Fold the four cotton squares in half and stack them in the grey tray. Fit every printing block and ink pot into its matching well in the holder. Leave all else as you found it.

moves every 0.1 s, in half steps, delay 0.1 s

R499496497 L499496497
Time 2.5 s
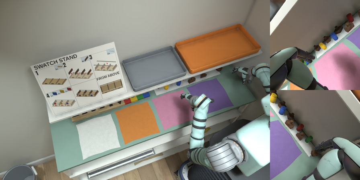C558 R654809462500600500451500587081t513490603i518589604m503590605e705805396 L568807416500600500549500413081t513510603i518411604m503411605e569808338

B500505494
B502516479
B503527462
B504534453
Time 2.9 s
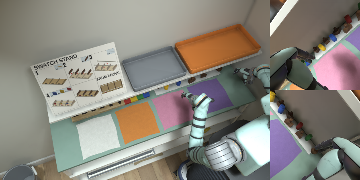C558 R657809460499600499455500589081t513490603i518589604m503590605e704805392 L568807418500600500545500411081t513510603i518411604m503411605e566808338

B504534454
B503526465
B501513482
hold
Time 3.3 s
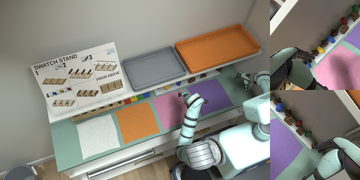C558 R655808450501600500466500594081t513490603i518589604m503590605e697805378 L562807419501600500534500406081t513510603i518411604m503411605e554808342

hold
hold
hold
hold
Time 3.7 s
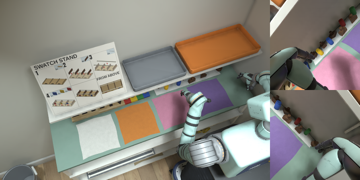C558 R659809451499600500467500594081t513490603i518589604m503590605e697805377 L566807420500600500534500406081t513510603i518411604m503411605e553808343

hold
hold
hold
hold
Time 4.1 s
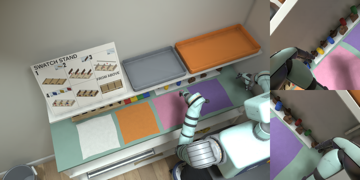C558 R657809451500600500466500594081t513490603i518589604m503590605e697805377 L564807420500600500534500406081t513510603i518411604m503411605e553808342

R499502502t500502501i500498501m500498500 L507502503t500498501i500502501m500502500
R492510503t500507501i500493501m500492500 L514512509t500493501i500507501m500508500e481496510
R486522509t500511501i500489501m500488500 L526524523t500489501i500511501m500512500e462488522
R483532517t500513500i500488500m500488500 L538534534t500487500i500512500m500512500e457482533
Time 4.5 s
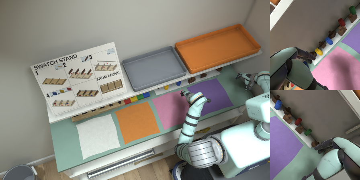C558 R657811452500600500466500594078t513494604i518584606m503585605e697806377 L568810422500600500534500406078t513506604i518416606m503415605e552808343

R484536520t500507500i500495500m500497500 L544540536t500493500i500505500m500503500e459476540
R484538520t500511501i500494501m500496500 L546540537t500489501i500506501m500504500e463472546
R485538518t500503500i500498500 L546538537t500497500i500502500e478472547
R485536518t500502500i500497500m500495500 L546540537t500498500i500503500m500505500e501478541
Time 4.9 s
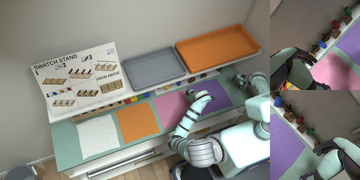C558 R654820457500600499466501594057t513506605i518575606m503577605e694806377 L577819431499600499534500406057t513494605i518425606m503423605e543803352

R482536519m500496500 L545540539m500504500e518482537
R484536520t500511499i500494500m500496500 L546538537503500499500t500487499i500507500m500505500e525484535
R485538518t501526496i500485499m500492499 L546540537t499500500i500501500m500501500e528484534
R485540518t500502500i500499500m500498500 L544542536t500491499i500506499m500504499e531482536
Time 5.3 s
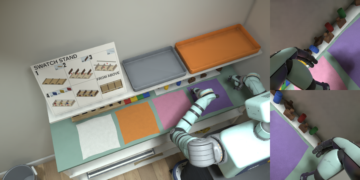C558 R650829462500600499466501594047t513511605i518570606m504572605e692807378 L587829440499600500534500406046t513488605i518430606m504429605e546798361

R485544518t500490500i500505499m500502500 L538544534t500506500i500497500m500499500e531480531
R485548516i500508500 L533550530t500505500e530480529
R487554512i500504500 L529556526e527478530
R489556511 L524556522e521474534
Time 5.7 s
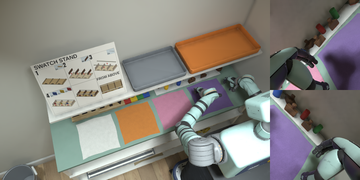C558 R647840466500600499466501594050t513509604i518571605m503572605e689807380 L596841447499600500534500406050t513491605i518428606m504428605e553794368

R493542508 L513542516e515476529
R494526504 L507524509e511482517
L504510501e505490508
R499498497 L501500498
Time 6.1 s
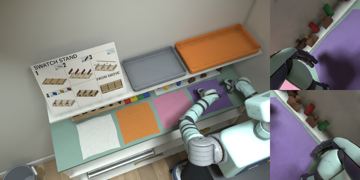C558 R645849468500600499466501594053t513506604i518572606m503572605e688807381 L598849451499600500534500406052t513493605i518428606m504428605e557789374

hold
hold
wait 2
L497496497
R497494497 L498494495
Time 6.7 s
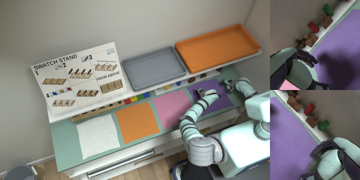C558 R646849468500600500466500594053t513506604i518572606m503572605e688807381 L599850451500600500534500406053t513493605i518428606m504428605e557789374

hold
hold
hold
R501500498 L498500499
R501508498 L498508499e500494506
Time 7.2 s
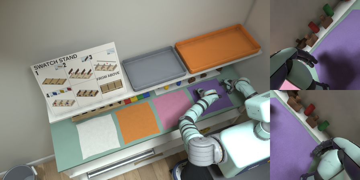C558 R645849468500600500466500594053t513506604i518572606m503572605e688807381 L598849451500600500534500406053t513493605i518428606m504428605e557789374

R499518497 L499518497e501488513
R499524497 L499524497e506486513
R499524497 L499522497e508488512
R499518497 L499518497e508492507
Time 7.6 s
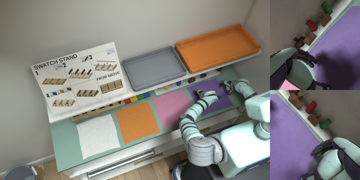C558 R646853468500600500467500594053t513506604i518572606m503572605e687807381 L598853451500600500534500406053t513493605i518428606m504428605e557787376

R499512497 L499514497e508494507
R499510497 L499510497e506492507
R499506497 L499506497e506492507
R498502499 L499502497e504494506
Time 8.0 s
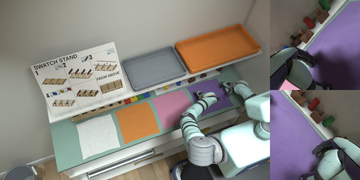C558 R646858468500600500466500594053t513506604i518572606m503572605e687807381 L598858451500600500534500406053t513493605i518428606m504428605e559786377

Le502496505
R499498497 L499498497
hold
hold
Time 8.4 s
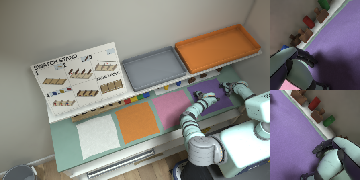C558 R645858468500600500467500594053t513506604i518572606m503572605e687807381 L598858451500600500534500406053t513493605i518428606m504428605e559785378

R499500497 L499500497
R499502497 L499502497
hold
Rm500500501 Li500500499e502496505
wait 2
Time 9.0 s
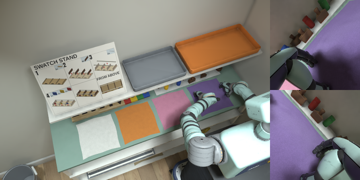C558 R645858468500600500467500594053t513506604i518572605m503572605e687807381 L598858451500600500534500406053t513493605i518428606m503428605e559784379

Rt500504501i500498500m500497501 Lt500498500i500503500m500503500
Rt500506500i500496499m500495500 Lt500495500i500506500m500505500
Ri500496500
Ri500495500 Li500505500
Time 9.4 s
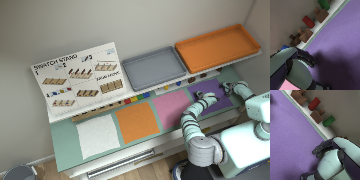C558 R645858468500600500467500594049t513509605i518569605m503571605e687807381 L598858451500600500534500406050t513493605i518432605m503428605e559784379

Rt500505500i500495500m501500500 Li500505500m500505500
Ri500495500 Lm500500501
Rt500505500i500495500 Li500504500
Ri500495500 Lt500495500i500504500
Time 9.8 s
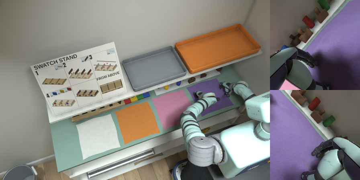C558 R645858468500600500467500594044t513511604i518564605m503572605e687807381 L598858451500600500534500406046t513492605i518437605m503429605e559784379

Ri500495500 Lt500495500i500504500
Rt500504500i500495500 Lt500495500i500504501
Rt500504500i500494500 Li500504501
Rt500504500 L498504499t500495500i500504500
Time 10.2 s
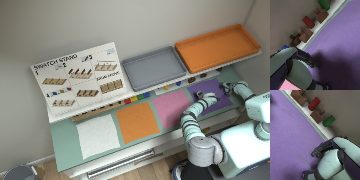C558 R645858468500600500467500594041t513514604i518563606m504571605e687807381 L598858451499600500534501406043t512490605i518441606m503428605e559784379

Rt500504500i500498499 Lt500495500i500507500
Rt500504500 Lt500495500i500507500
Rt500504500 Li500502500m500499500
Rt500504500 Lt500495500
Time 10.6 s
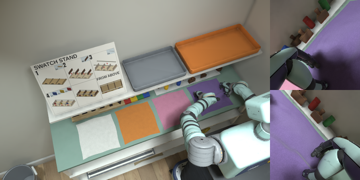C558 R645858468500600500467500594037t513516605i517561605m504572605e687807381 L598858451500600501534501406036t513485605i518444607m503429606e559784379

Rt500504500i500501500 Lt500495500i500501499
Rt500505500 Lt500495500
L499504497t500494499
Rt500505499
Rt500506499i500501500 Lt500494500
Rt500509498i500496500m500497500
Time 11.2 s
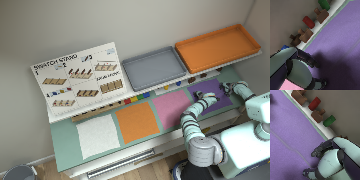C558 R645858467500600500466500594036t513518605i517561605m504572605e687807381 L598858451500600501534501406033t512481604i518442606m503428606e559784379

Rt502524493i500486497m500492499 Lt500497500
Rt504536484i499477493m500486498 Lt500495500
Rt504533483i499477491m500484497
Rt503521488m500485497 Lt501493498i500506498m500503499
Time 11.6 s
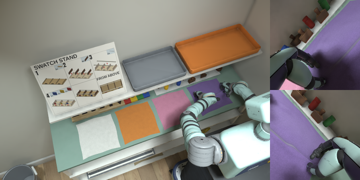C558 R645858468500600500466500594008t514538599i517549602m504568604e687807381 L598858451500600500534500406030t512479605i518443606m503428606e559784379

Rt503515492i500484493m500490498 Lt503477492i499516495m500509499
Rt504516491i502482492m500494499 Lt505465483i499524490m500514497
Rt504517490i500481492m500495500 Lt505464480i499522489m500514497
Rt504514492m500495499 Lt504477486m500513497
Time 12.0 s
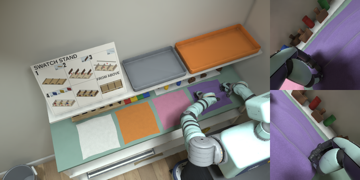C558 R646859468500600500466500594000t513549595i520542601m504553602e687807381 L598858451500600500534500406006t514462600i517456602m503433604e559784379

Rt501482509i500511505m500504503 Lt505481489i499518491m500509499
Rt502487509i501508506m500499503 Lt502517509i500493504m500498503
Ri501506505 Lt502516510i500492506m500498503
Rt503493505i501501502m500498501 Lt502513508i500494504m500496502
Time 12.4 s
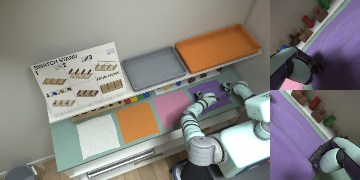C558 R645859468500600500467500594000t509544600i517545603m503554604e687807381 L598859451500600500534500406000t510453597i517461601m503443603e559784379

Rt503500502i500496500m500496500 Lt503504504i500500502
R498498499t502501501i500495500m500495500 L498498499t502498501i500502501
Rt502502500i500495499 Lt502497501i500503501
Ri500493498m500495500 Lt502496500i500504499
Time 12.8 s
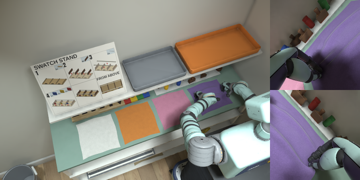C558 R645858468500600500466500594000t511539604i518545606m503550605e687807381 L598858451500600500534500406002t510463604i517457605m503440605e559784379

Rt502502500m500495500 Lt503492499m500501500
Rm500495500 Lt505477490i498515493m500509498
Rm500494500 Lt507464480i497523487m501514496
Rm500494499 Lt509459473i496526483m501515495
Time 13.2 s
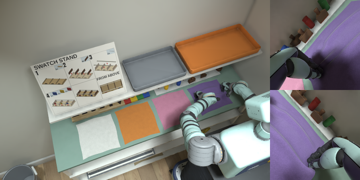C558 R645858468500600500466500594000t511538605i519542606m503546606e687807381 L598858451500600500534500406000t510462605i518460605m503441605e559784379

Rt502508498m501497499 Lt509467477i496522485
R501500496t504524490i497486494m501492495
Rt507537478i496477487m501488492
Rt509540473i495474484m501485491 Li497518487
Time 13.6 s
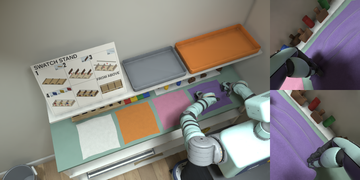C558 R645858468500600500466500594000t511540605i519542605m503544606e687807381 L598859451500600500534500406000t509453602i517467602m504445604e559784379

hold
Rt508535475
hold
Rt508534476
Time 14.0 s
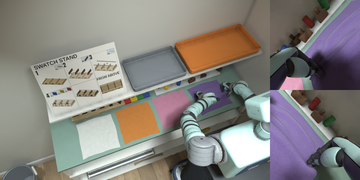C558 R645858468500600500466500594000t511545603i518538604m503544605e687807381 L598859451500600500534500406000t509453602i517467601m504445604e559784379

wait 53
R499496497 L501494498
R499492497 L499492497e497492507
R499486497 L499486497e492488510
R499482497 L497482497e488490508
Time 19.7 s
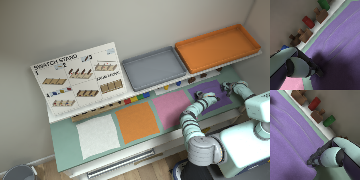C558 R645858468500600500466500594000t511545603i518537603m503544605e687807381 L598858451500600500534500406000t509453602i517467601m504445604e559783379

R499480497 L497482497e487492506
R499480497 L496480499
R499484497t501492502i500505501m500499500 L499484497
R499490497t501491503 L499490497
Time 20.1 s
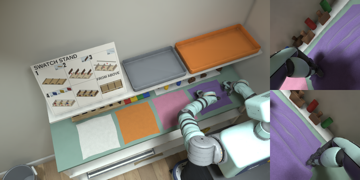C558 R645854468500600500467500594000t511545603i518537603m503544605e687807381 L598855451500600500534500406000t509453602i517467601m504445604e556782381

R499494497t501493502i501504500m499499500
Rt501496501i501502500
Rt501495501i501503501m500499500
Rt500494501i501502501m500499500
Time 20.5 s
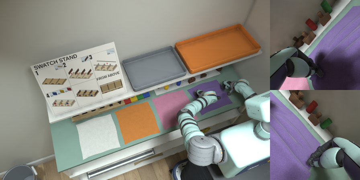C558 R645853468500600500467500594000t510542603i518540603m502545606e687807381 L598854451500600500534500406000t509453602i517467601m504445604e555781381

Rt500498500i501500500m500498499
Ri501500500
Ri501501501
hold
Rt500498501
hold
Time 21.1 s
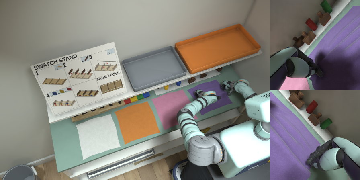C558 R645853468500600500466500594000t511542603i520539604m502544606e687807381 L598854451500600500534500406000t509453602i517467601m504445604e555781381

Ri501502501
Rt499497501m500499500
Li497517488
hold
Rt499497501
Rt499497501
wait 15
Li497518488
hold
Ri500501500
hold
Li497520486
hold
hold
hold
hold
hold
hold
Li497518487
hold
hold
hold
hold
hold
hold
hold
Rt499495501i500503501m500501500 Lt509472481i498515490m500510497
Rt499479504i502515504m500515503 Lt505496498i501494503m500496502
Rt497458502i503536504m498534503 Lt502532506i503464507m500476503
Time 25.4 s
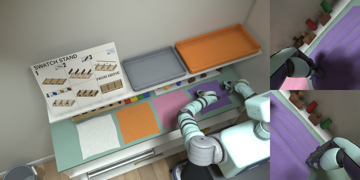C558 R645853468500600500466500594000t510540603i520541604m501545606e687807381 L598854451500600500534500406000t509453602i517467602m503445604e555781381

Rt501452498i500545499m500539500 Lt501554503i503451503m501467501
Ri498535496m501528498 Lt503552501i501458500m500471499
Rt503482496m503518496 Lt503536496i498471496m500485498
Ri498508497
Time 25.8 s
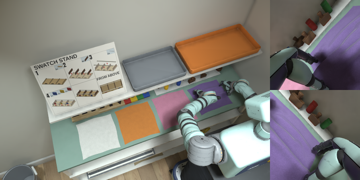C558 R645853468500600500466500594078t510493604i520584606m501584608e687807381 L598854451500600500534500406070t511500606i520422607m503413606e555781381

Lt501507498
Rt501499500i499503499
Ri499503499
hold
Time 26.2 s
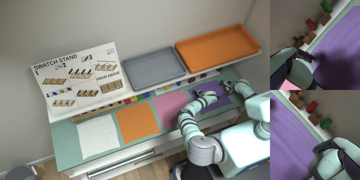C558 R645853468500600500466500594081t512489603i519587605m503590606e687807381 L598854451500600500534500406081t513510603i518413605m503411605e555781381

Rt501501500
hold
hold
hold
Rt500499500
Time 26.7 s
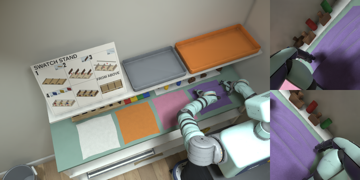C558 R645853468500600500466500594081t513490603i518589604m503590606e687807381 L598854451500600500534500406081t513511603i518413605m503411605e555781381

hold
hold
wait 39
R496500499502500501500 L501500496
R493506497 L502506494
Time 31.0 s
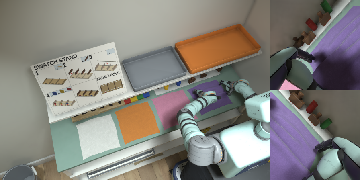C558 R645854468500600500466500594081t512489603i518589604m503590606e687807381 L598854451500600500534500406081t513511603i518413605m503411605e555781381

R491512495504500501500 L503512493502500501500
R490518494 L503518493e513500501
R493518495 L502518494503500499500e514494503
R497514497 L501512498e512496502
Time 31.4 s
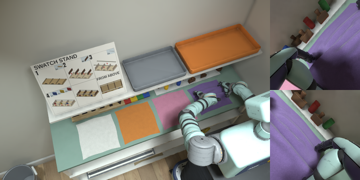C558 R643858467499600502466498594081t512489603i518589604m503590606e686808380 L599858450499600501534501406081t513511603i518413605m503411605e557782380

R499508497 L499508497e510498502
R499506497m501500500 L500508496
Rm501499500
hold
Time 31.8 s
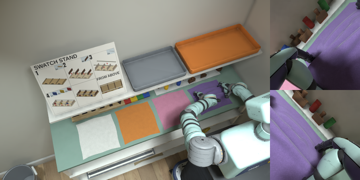C558 R643859467499600502467497594081t512489603i518589604m503591605e686808380 L599859450500600502534502406081t513510603i518413605m503410605e559781381

hold
Rt501501500
Rt501506501i500495501m501494500 Lt500489502i500505501m501507501
Rt501511501i500489501m501488500 Lt500484501i500511500m501512500
Rt500517502i500488501m501487501 Lt500483501m501513500
Rt500510502i500488500m500486501 Lt500496501i500508499m500501500
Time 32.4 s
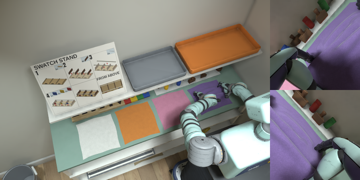C558 R643859467499600502467498594081t512490603i518584605m503589604e686808380 L599859450500600502534502406081t512509603i518417606m503411605e559781381

Rt501503501i500488500m500487501 Li500510500m500496501
Rt501501501i500489500m500499500 Li500513500
Ri500488500 Li500513500
Ri500488500 Li500512500
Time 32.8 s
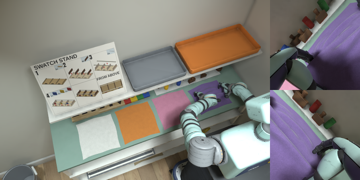C558 R643858467499600502466497594070t512493604i518571605m503580605e686808380 L599859449500600502534502406071t512506604i518426605m504418605e559781381

Rt501510502i500496500m500497500 L496508499t501481502i500508500m500506500
Rt501527502i499486498m500491500 Lt502464499i500517497m500512499
Rt503544498i499476495m500485499 Lt503450493i499525494m500517498
R500506500501500498500t503549494i499473493m500485498 Lt504451492i499524494m500516499
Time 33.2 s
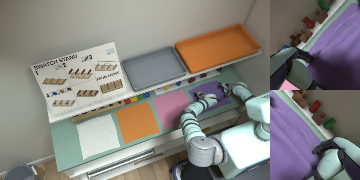C558 R643858467499600502466497594066t512494604i518569606m503578605e686808380 L599858449500600502534502406064t512504604i518433605m504421605e559781381

Rt504547490i500481494m500487498 Lt505455488i500515495m500513498
Rt504537487i500489496m500490498 Lt505466483i500516494m500518496
Rt504526485i499484495m500483497 Lt503478487i500517494m500517497
R500504500t503523487m500485497 L498504499500500500500t503479488
